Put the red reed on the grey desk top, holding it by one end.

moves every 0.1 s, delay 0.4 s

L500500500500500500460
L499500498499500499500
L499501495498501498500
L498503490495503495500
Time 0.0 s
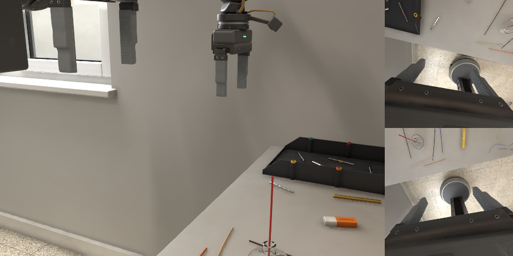C515 R469514381500600500455500411110e421414348 L521535463500600500455500411110e495448515

L498505485492504492500
L496506481490504489500
L496507477488505488500
L496508475487506487500
L496509473487506487500
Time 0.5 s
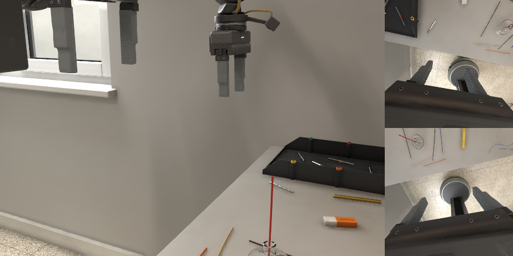C515 R469514381500600500455500411110e421414348 L521536461503600497453499412075e494449516

L495509473487506487500
L495509473487506488500
L496510472487506487500e501517504
L497510471487506487500e502521503
L497510470487506487500e503526502
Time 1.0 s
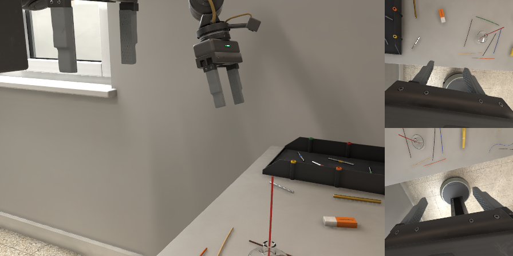C515 R469514381500600500455500411110e421414348 L519540448525593474443492418070e493456523

L497511470487506487500
L498511470487506487500
L499511470487506487500
L501512468487506487500
L502511467487506487500
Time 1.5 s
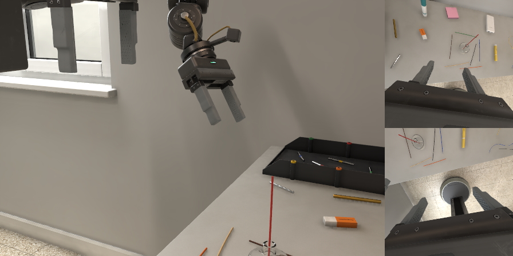C515 R469514381500600500455500411110e421414348 L517545433540578451433489427070e494466525

L505511467487506487500
L507510468487505486500
L509510469487505486500e501541480
L511509470488505487500
L510506475490505490500
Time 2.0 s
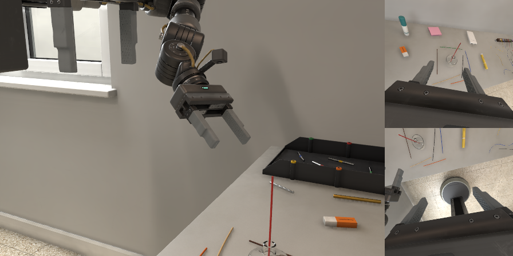C515 R469514381500600500455500411110e421414348 L517551417549555432423489437070e495485525

L508504482493503493500
L504502490496502495500
hold
hold
L501500499500500500460
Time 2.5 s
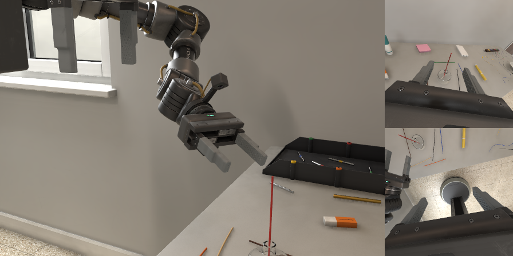C515 R469514381500600500455500411110e421414348 L522555402551531420417494445070e495504515

L504502494500500500460
L507503488500500500460
L510505482500500500464
L512506479
L511506481501500500500
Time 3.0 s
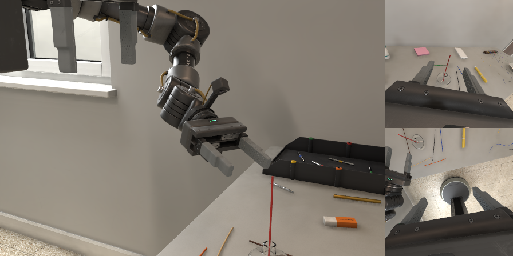C515 R469514381500600500455500411110e421414348 L523556401551528419416495446063e495507513

L509505485
L506503490
L503502494500500500480e502499492
hold
L501500499
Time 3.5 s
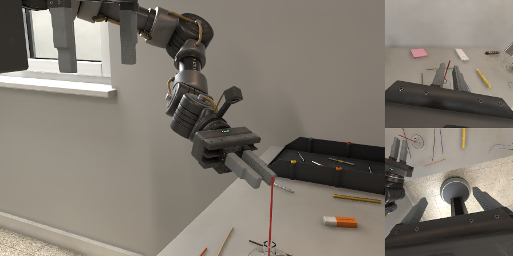C515 R469514381500600500455500411110e421414348 L528559392551528419416495446020e497509505

hold
hold
L500500500
hold
hold
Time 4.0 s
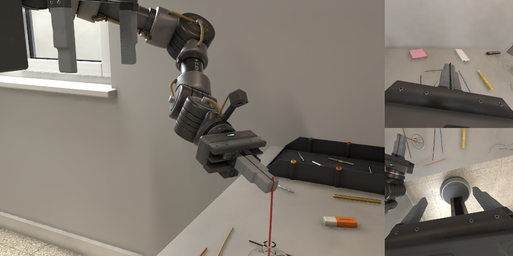C515 R469514381500600500455500411110e421414348 L529560389551528419416495446001e498509501

L500496500
L500491501
L500482501
L500474502
L500467502e505477509
L500466503
L500473502
L500483501
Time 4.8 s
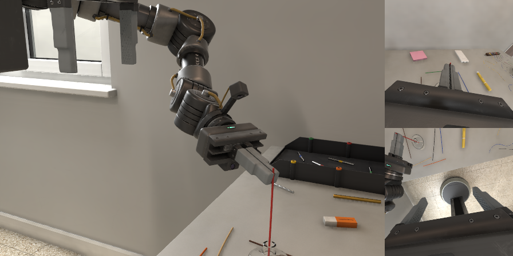C515 R469514381500600500455500411110e421414348 L530555390551528419416495446001e498507503

L500492500
hold
hold
hold
L499500502502501500500
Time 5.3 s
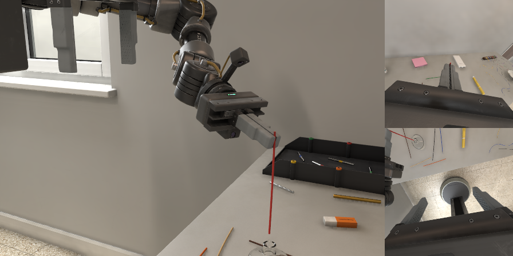C515 R469514381500600500455500411110e421414348 L530542391551528419416495446001e500498507

L499500505505502501500
L500500511510505501500
L499502515515507502500
L499503518518508502500
L499504519518508502500
L500506520519508502500e502467500
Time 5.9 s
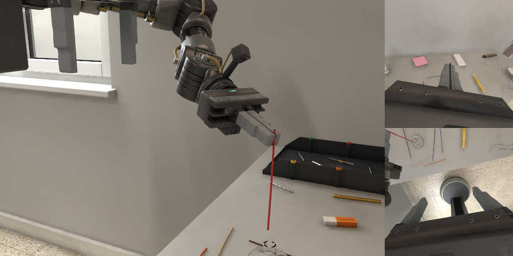C515 R469514381500600500455500411110e421414348 L529542392549532419415497447001e500495508

L499508519519508502500
L500508519519508502500
L499510519519508502500
L500511519519508502500
L499512518519508503500
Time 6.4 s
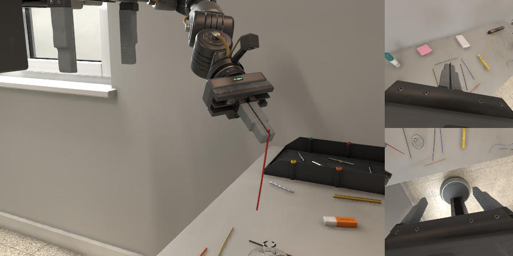C515 R469514381500600500455500411110e421414348 L529544402537557427408509461001e501481511

L499513518519508503500
L499514518519508502500
L499516517519508502500e504483475
L500516516519508502500e504485471
L500517516519508502500
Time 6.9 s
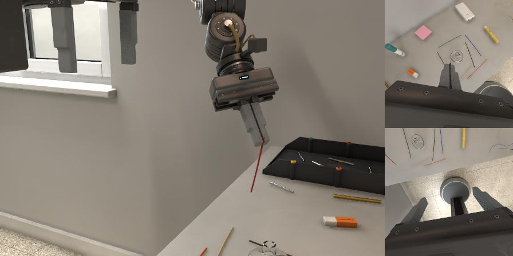C515 R469514382500600500455500411110e421414348 L529549411525580445404515479001e502470507

L499518516519509502500e504498471
L499519515519508502500e504504472
L499520515519508502500e504508468
L499521514519508502500e502505463
L500521513519508501500
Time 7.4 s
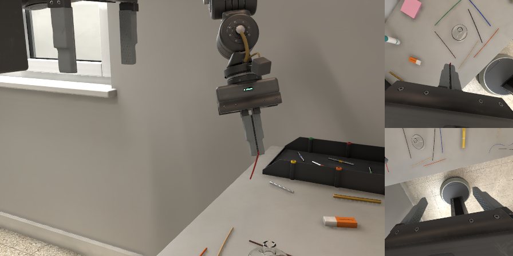C515 R469514381500600500455500411110e421414348 L529558420516595471401516498001e504463495

R499500499 L499523512519508501500
L499523511518508502500e499519463
L499530512518508502500e497529461
L500537514518508502500
L500541511514506501500
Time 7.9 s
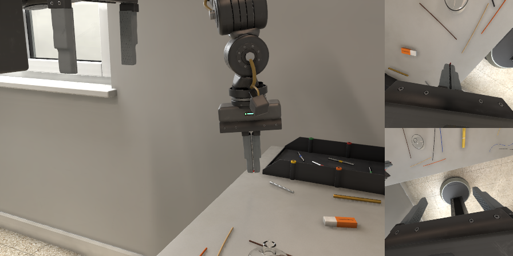C515 R469514381500600500455500411110e421414348 L529568428511599502402510517001e505466477

L500541508508504500500e494538481
L499534506e497533493
L499525504
L500514501500500500500
L500507500
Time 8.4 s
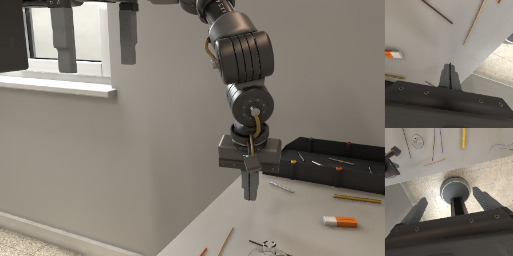C515 R469514381500600500455500411110e421414348 L528586434509596528405500531001e503479458

hold
hold
hold
hold
L500500500500500500540
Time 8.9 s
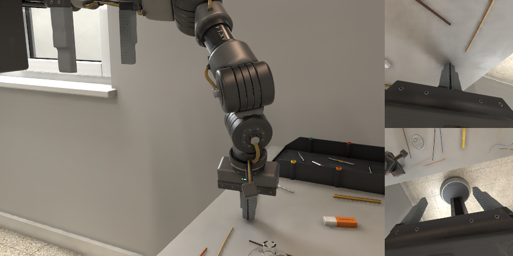C515 R469514381500600500455500411110e421414348 L528595435509595530405499532001e502490455

L500500499500500500540
L499500498500500500540
L499499498500500500539
L499494498
L499486497
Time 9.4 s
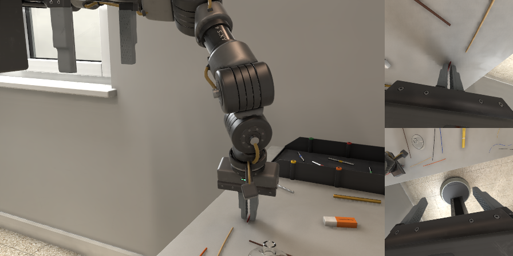C515 R469514381500600500455500411110e421414348 L528595435509595530405499532014e502490455

L499473496
L498462494
L498456494
L497457494
L498467495
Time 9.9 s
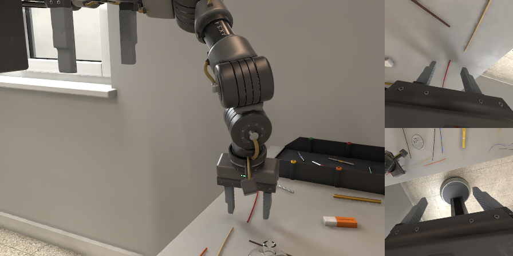C515 R469514381500600500455500411110e421414348 L528592434509595530405499532060e502488455

L499479496
L500490498
hold
hold
hold
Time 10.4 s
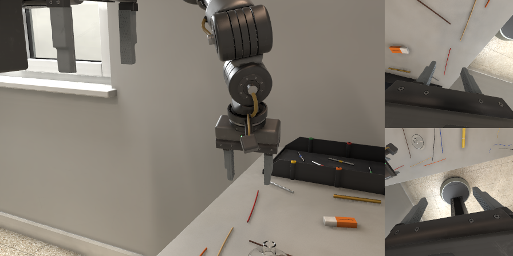C515 R469514381500600500455500411110e421414348 L527572431509595530405499532060e503475458

hold
hold
hold
hold
hold
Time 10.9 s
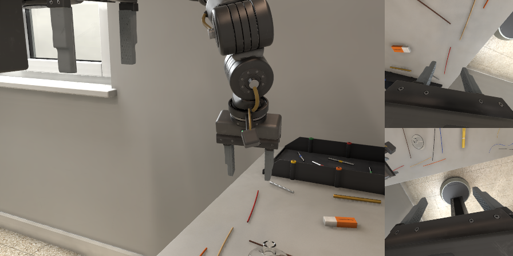C515 R469514381500600500455500411110e421414348 L527571430509595530405499532060e503473457

hold
hold
hold
hold
hold
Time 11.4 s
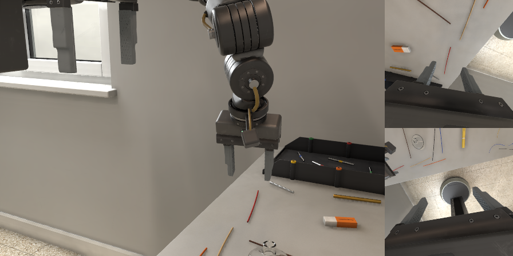C515 R469514381500600500455500411110e421414348 L527571430509595530405499532060e503473457

done
